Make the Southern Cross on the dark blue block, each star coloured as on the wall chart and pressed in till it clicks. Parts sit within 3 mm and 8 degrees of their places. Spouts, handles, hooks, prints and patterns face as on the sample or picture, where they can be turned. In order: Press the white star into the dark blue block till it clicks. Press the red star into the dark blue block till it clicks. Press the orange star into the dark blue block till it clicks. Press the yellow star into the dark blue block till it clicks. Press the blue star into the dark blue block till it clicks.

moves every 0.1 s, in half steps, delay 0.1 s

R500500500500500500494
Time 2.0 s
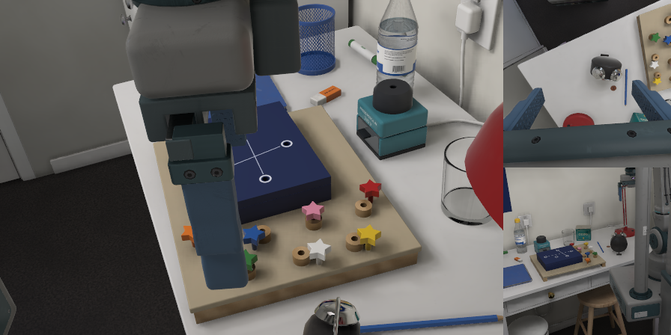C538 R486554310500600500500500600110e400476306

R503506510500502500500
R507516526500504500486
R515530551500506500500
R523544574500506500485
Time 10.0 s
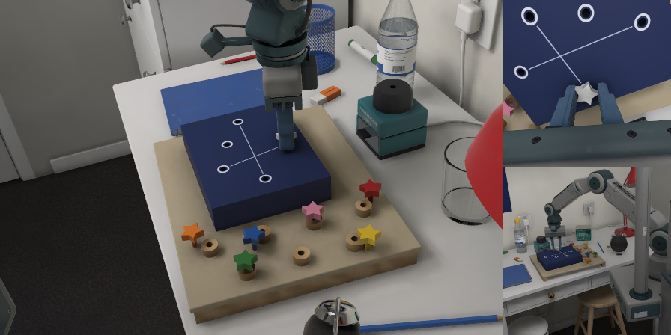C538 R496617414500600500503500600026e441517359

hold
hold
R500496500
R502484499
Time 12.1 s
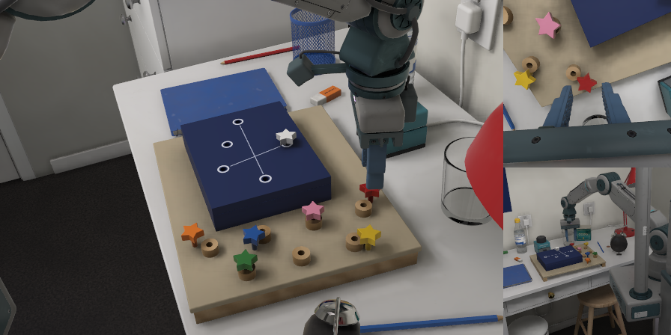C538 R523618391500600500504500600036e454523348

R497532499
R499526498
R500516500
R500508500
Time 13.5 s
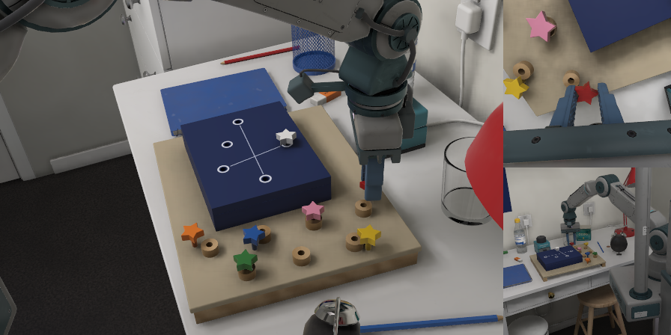C538 R522622391500600500504500600026e456525349

R486422503
R455432509
R425456517
R407478522
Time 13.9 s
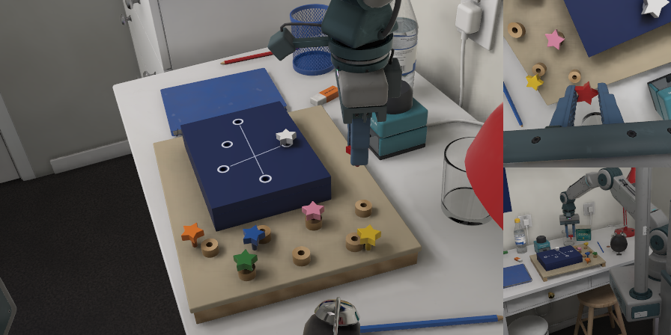C538 R516608392500600500504500600026e450516347

R402494522
R402500522
R402500522500498500500
R409500521
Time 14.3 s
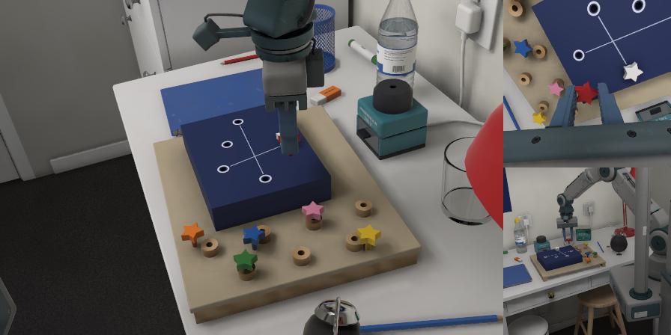C538 R494607397500600500504500600026e438504348

R417502519
R431506516
R447508511
R467510507
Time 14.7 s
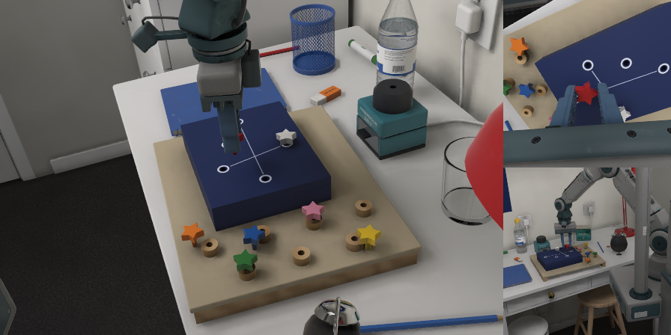C538 R477607401500600500504500600026e428498349

R481514503
hold
hold
hold
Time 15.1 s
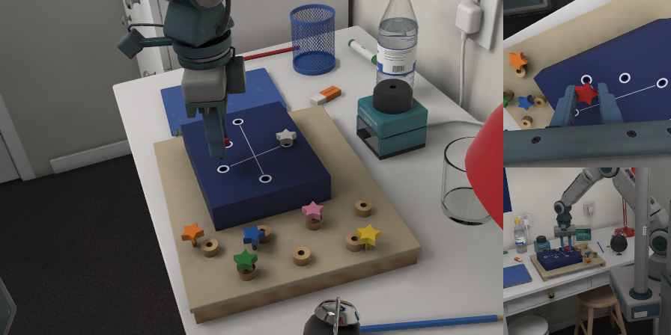C538 R474609402500600500504500600026e427498349

hold
R500510500
R500520500
R500522500
R501518502
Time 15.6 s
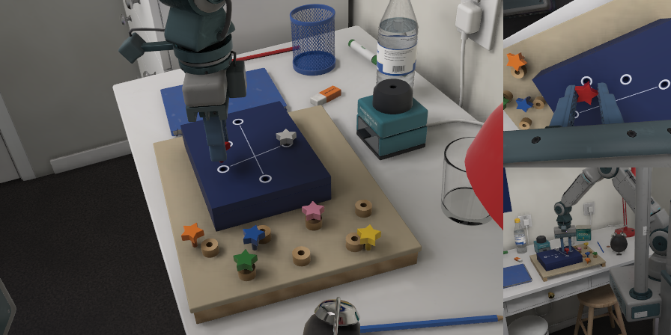C538 R474612402500600500504500600026e427498350

R500514500
R502512499
R502514499
R500516500
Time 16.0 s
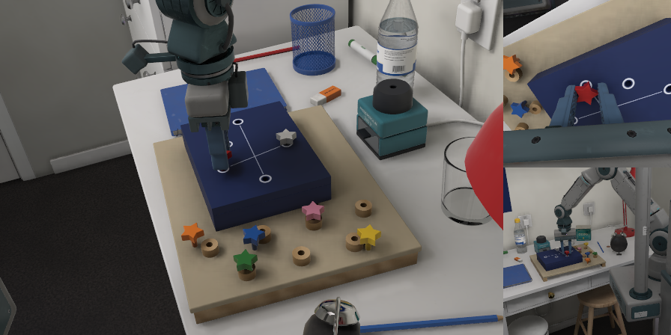C538 R474615402500600500504500600026e428500351

hold
hold
hold
R500514500
R500518500
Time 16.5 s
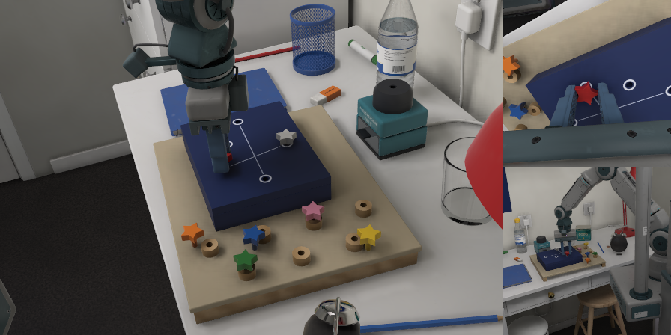C538 R474616402500600500504500600026e429500352

R500522500
R500526500
R500526500
hold
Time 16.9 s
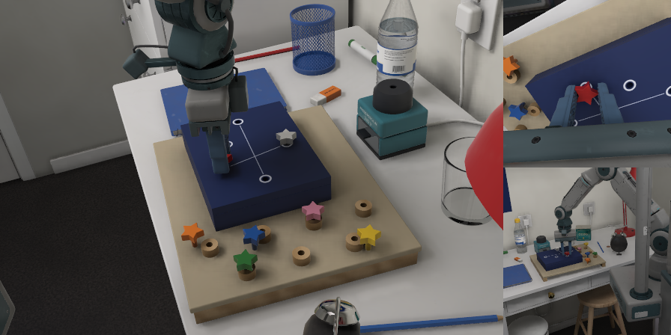C538 R474616402501600501504499600026e429501352

hold
R500530500
R500532500
R500534500
R500538500
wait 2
